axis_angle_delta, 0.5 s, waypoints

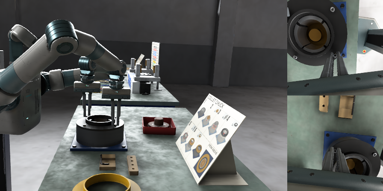R 555 -64 121, 0 0 -100, -99 -14 0, 11. L 389 51 120, 0 1 -100, -96 -27 0, 11. Base. Camera 756 -1365 520, -6 98 -20, 100 7 5

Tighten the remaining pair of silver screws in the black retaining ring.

right position: 0.0 -0.1 -0.1; rotation: 0.00 0.00 1.00 47.9; gripper: 2.1
left position: 0.0 -0.1 -0.1; rotation: 0.00 -0.01 1.00 48.0; gripper: 2.1
base: 0.0 0.0 0.0
